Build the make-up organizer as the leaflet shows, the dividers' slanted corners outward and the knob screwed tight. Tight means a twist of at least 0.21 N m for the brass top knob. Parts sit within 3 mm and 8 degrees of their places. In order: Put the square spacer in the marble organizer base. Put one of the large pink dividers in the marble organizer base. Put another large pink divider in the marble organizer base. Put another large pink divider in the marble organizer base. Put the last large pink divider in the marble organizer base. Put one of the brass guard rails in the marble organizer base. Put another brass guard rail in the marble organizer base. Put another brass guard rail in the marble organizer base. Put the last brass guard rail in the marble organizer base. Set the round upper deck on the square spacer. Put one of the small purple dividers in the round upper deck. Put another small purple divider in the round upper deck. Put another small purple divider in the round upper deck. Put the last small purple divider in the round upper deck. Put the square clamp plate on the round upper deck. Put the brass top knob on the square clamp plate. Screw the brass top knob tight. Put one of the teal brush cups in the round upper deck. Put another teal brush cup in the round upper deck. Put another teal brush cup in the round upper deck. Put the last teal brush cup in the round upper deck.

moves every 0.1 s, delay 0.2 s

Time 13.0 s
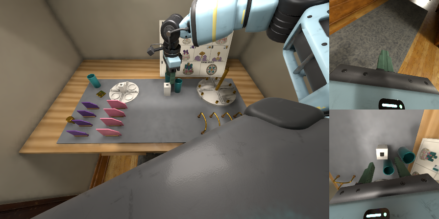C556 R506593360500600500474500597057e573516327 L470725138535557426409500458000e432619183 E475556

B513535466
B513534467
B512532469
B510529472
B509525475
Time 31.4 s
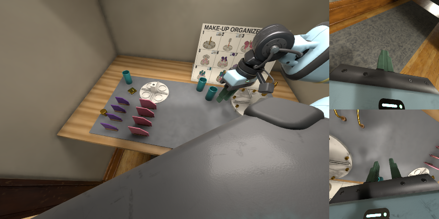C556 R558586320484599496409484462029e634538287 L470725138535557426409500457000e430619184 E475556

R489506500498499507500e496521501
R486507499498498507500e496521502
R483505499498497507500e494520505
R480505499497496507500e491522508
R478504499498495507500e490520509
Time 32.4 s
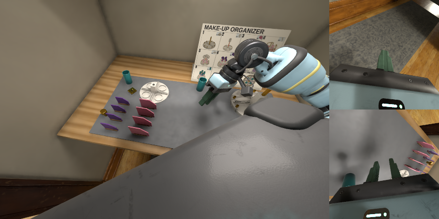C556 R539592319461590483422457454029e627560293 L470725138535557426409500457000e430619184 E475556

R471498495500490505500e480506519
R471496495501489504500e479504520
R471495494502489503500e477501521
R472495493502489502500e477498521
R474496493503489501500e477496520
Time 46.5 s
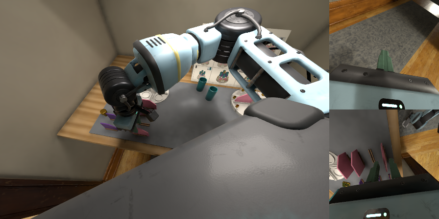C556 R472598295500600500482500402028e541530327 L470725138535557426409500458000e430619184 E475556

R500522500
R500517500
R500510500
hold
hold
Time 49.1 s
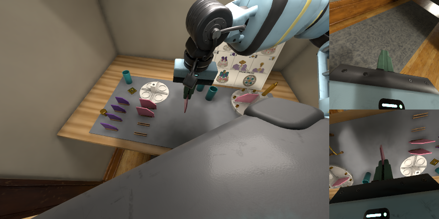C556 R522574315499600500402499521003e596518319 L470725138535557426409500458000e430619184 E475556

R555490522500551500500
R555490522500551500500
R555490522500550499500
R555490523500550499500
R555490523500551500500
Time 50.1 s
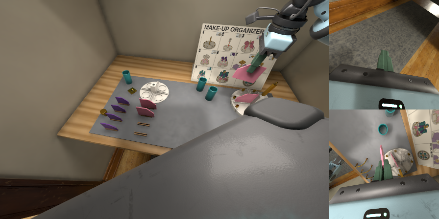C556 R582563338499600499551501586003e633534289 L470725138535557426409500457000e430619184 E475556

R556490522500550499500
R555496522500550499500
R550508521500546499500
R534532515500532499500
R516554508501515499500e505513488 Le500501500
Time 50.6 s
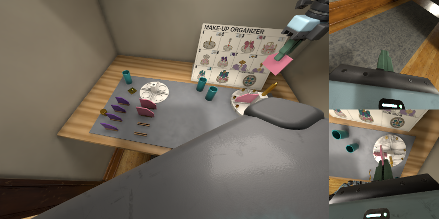C556 R611560350499600500600501510003e636536284 L470725138535557426409500457000e430619184 E475556

R506564504501505499500
R501562503
R500552501
R499538501
R499524500
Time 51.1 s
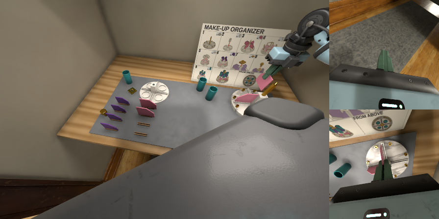C556 R618588353500600500599500487003e638541279 L470724138535557426409500458000e430619184 E475556

R500514500
R500506500
hold
hold
hold
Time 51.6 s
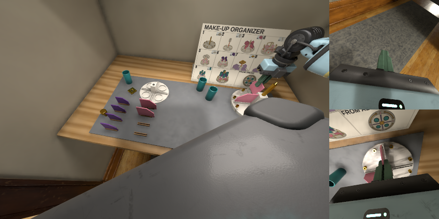C556 R618598353500600500599500488003e639541278 L470725138535557426409500457000e430619184 E475556

hold
R500501499
R500502498
R500504496
R500504496
R500504496499500500500
R500504498
R500504499
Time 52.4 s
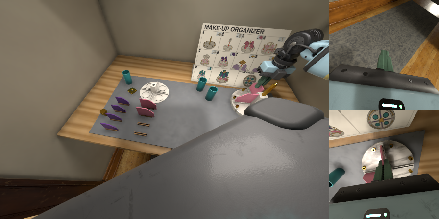C556 R618599351500600500599500488003e639542277 L470725138535557426409500458000e430619184 E475556

R500504500
R500504500
R500504500
R500504500
R500505500
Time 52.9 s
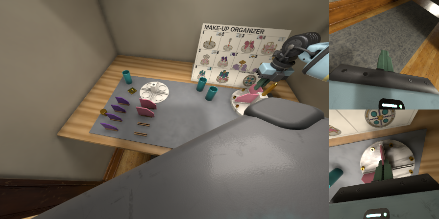C556 R618602351500600499599500488003e639542277 L470725138535557426409500458000e430619184 E475556

R500504500
hold
hold
R500501500500500500511
hold
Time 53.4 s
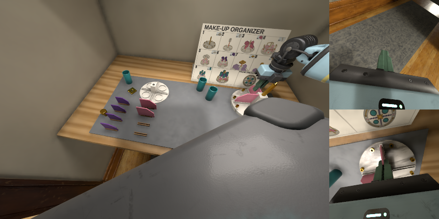C556 R618603351500600499599500488003e639542277 L470725138535557426409500457000e430619184 E475556

hold
hold
R500496500
R500483500e499505499
R498467500500499500500e500504500
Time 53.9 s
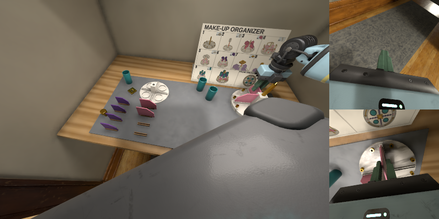C556 R618603351500600499599500488014e639542277 L470725138535557426409500458000e430619184 E475556

R494451498501498500500
R485448493500495500500
R465465485500488500500
R447484480500481499514
R440498476499479499500
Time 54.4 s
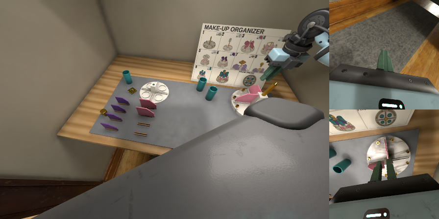C556 R613583349500600500600500494014e639542277 L470725138535557426409500458000e430619184 E475556

R437503475499478500500
R438506475499478501500
R437506475499478501500
R437505475500478500500
R436505475500478500500
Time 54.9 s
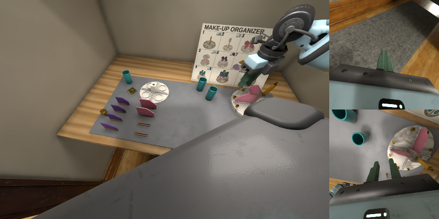C556 R581582336501600500595499533028e637539282 L470724138535557426409500458000e430619184 E475556

R437506475499478501500e474482538 Le500499500
R437506475499478501500
R437505475500478501500
R437506474499478500500
R437505474499479500500e444482542
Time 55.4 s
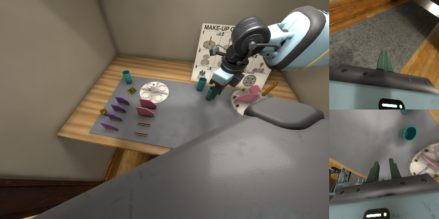C556 R548585323501600501574499568028e624531301 L470725138535557426409500457000e430619184 E475556

R437506474499478501500e438483537
R437506475499478501500e433487532
R437506475499478501500e429492526
R437505474500478501500e426493519
R437505474500478501500
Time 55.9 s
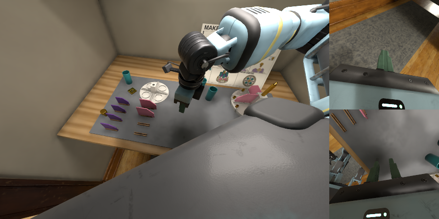C556 R514587309501600500541499591028e593522322 L470725138535557426410500457000e430619184 E475556

R437505474500478501500
R437505475499479501500
R437505475499479501500e431503493
R437506475500478500500
R437505475500478501500
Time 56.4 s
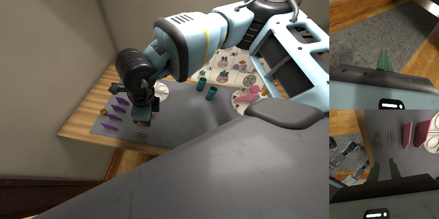C556 R481590296501600500502500600028e554521327 L470725138535557426409500457000e430619184 E475556

R441505477500480501500
R451504481500483501500
R460504484500486501500
R470503488500489501500
R478502492500492501500
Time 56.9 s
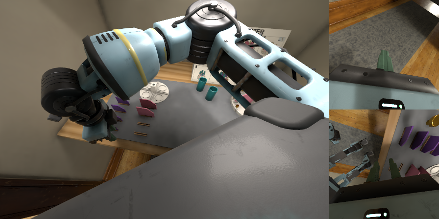C556 R451592284501600500466500594028e521525318 L470725138535557426409500457000e430619184 E475556

R488501496
hold
hold
R501500500500500500500
R500500500 B501501495
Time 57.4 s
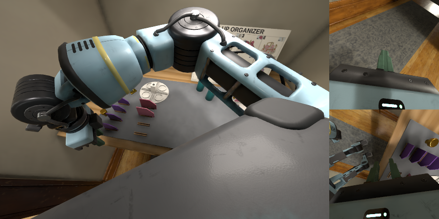C556 R443593281500600500458500591028e513527313 L470725138535557426409500457000e430619184 E475556

B503504485
B506508472
B508511459
B511513447
B513515438
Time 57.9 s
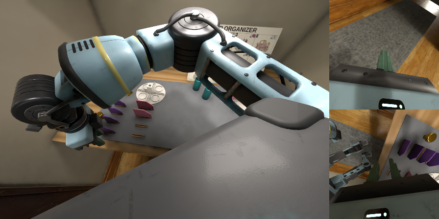C556 R443593281500600500458500591028e512527313 L470725138535557426409500458000e431619183 E475556

B515516431
B515517427
B516518425
B516518425
B515517429
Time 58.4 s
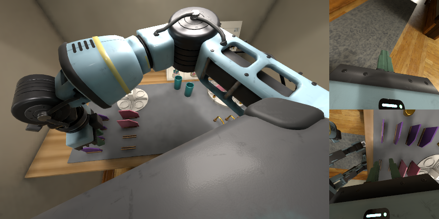C556 R443593281500600500458500591028e511527313 L470725138535557426409500457000e432619181 E475556

B513516434
B511514443
B509511453
B507508465
B505505478
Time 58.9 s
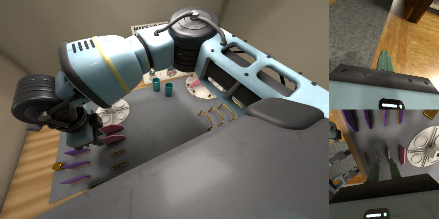C556 R443593281500600500458500591028e512527313 L470725138535557426410500457000e431619182 E475556

B502503491
hold
hold
hold
hold
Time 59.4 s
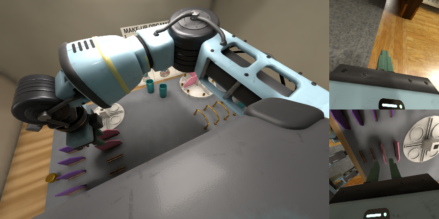C556 R443593281500600500458500591028e513527313 L470725138535557426409500457000e430619184 E475556

hold
hold
R501507500
R502514501
R502514501
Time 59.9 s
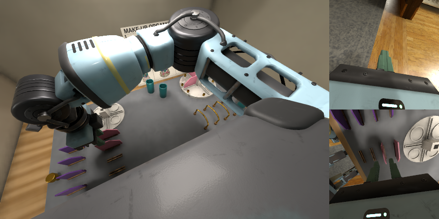C556 R443593281500600500458500591028e513527313 L470725138535557426409500458000e430619184 E475556

R501508501
R500504500
hold
hold
hold
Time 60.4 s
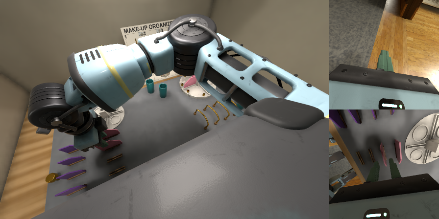C556 R444598281500600500458500591028e513530313 L470725138535557426409500458000e430619184 E475556

hold
R500511500
R499521500
R499522500499501500500
R500518500
R501511500500500500500
hold
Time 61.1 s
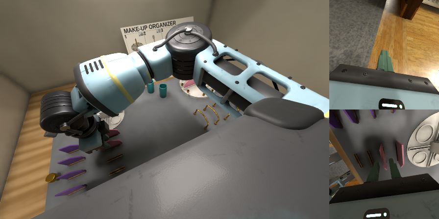C556 R444605281500600500458500591028e512534313 L470725138535557426409500457000e430619184 E475556

hold
R500499500500500500472
hold
R500500500
hold
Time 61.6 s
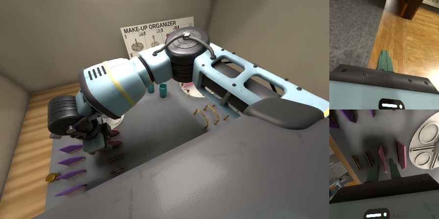C556 R444607281500600500458500591021e512535313 L470725138535557426409500457000e430619184 E475556

hold
hold
R500485500
R500468500
R504451502500502500500
R512444507500504500500
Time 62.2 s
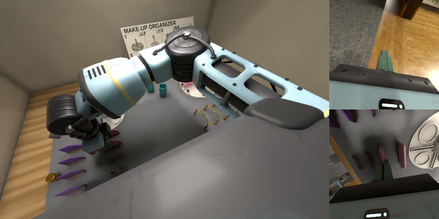C556 R444605281500600500458500591003e512534313 L470725138535557426409500457000e430619184 E475556

R528454519500510500500
R544470530500516500500e547478521
R552481536499520500500
R555487538499521499500
R556490538500521499500
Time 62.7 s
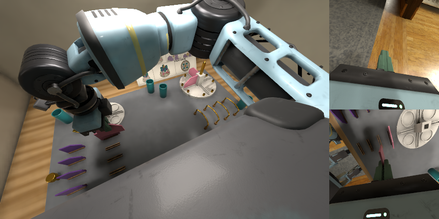C556 R455582289499600500472499596003e526520320 L470725138535557426409500458000e430619184 E475556

R557490539500522499500
R557490538500522499500e564494504
R556490538500521499500e565495499
R556489539500521500500e563501495
R556489538500522500500e559504491
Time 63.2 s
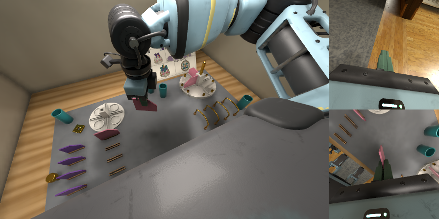C556 R485575309499600500511500599003e560517327 L470725138535557426409500458000e430619184 E475556

R556490538500522499500e555504487
R556490538500521499500e550504484
R555489538500521500500e546505482
R555488538500521500500e541505481
R556489539500521499500
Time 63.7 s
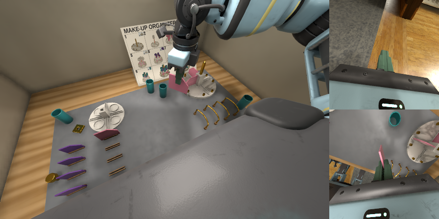C556 R515569330499600500549500587003e592518321 L470724138535557426409500458000e430619184 E475556

R555489538500521499500
R555491538500521500500
R553497536500520500500
R541521528500515499500e515510490
R525546519501510499500e512514493
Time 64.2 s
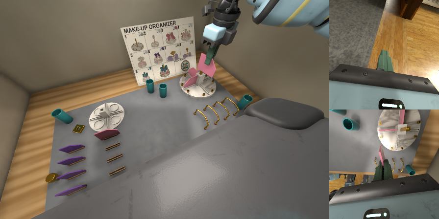C556 R545563351499600500579501561003e611522312 L470725138535557426409500458000e430619184 E475556

R511559510e507517497
R502559503e505516500
R499551500500500500500e501513501
R499537500
R500524500
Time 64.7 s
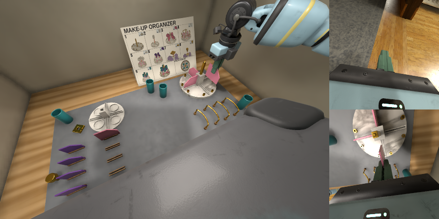C556 R558585359500600500588500547003e616530309 L470724138535557426409500458000e430619184 E475556

R500514499
hold
R500501500
hold
hold
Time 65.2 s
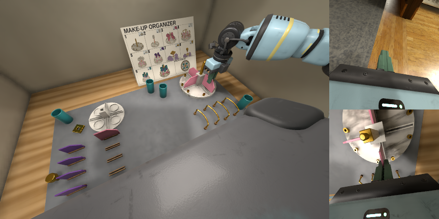C556 R558598359500600500588500547003e616533309 L470724138535557426409500458000e429619184 E475556

hold
R499501501
R498502503
R497503504
R497503504
R497502504
R498502504
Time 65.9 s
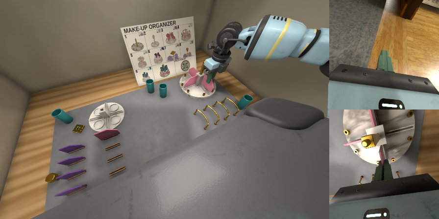C556 R557598360500600500588500547003e615533310 L470724138535557426409500457000e430619184 E475556

R498503503
R499505501
R500505500500500499500
R500504500
R500504500
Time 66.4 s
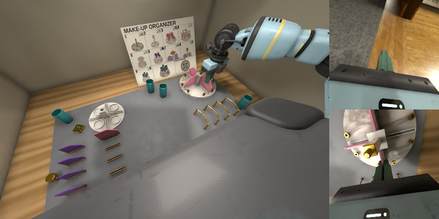C556 R556600362500600500588500547003e614533311 L470724138535557426409500458000e430619184 E475556

R500504500
R500504500
R500504500
R500503500
R500502500
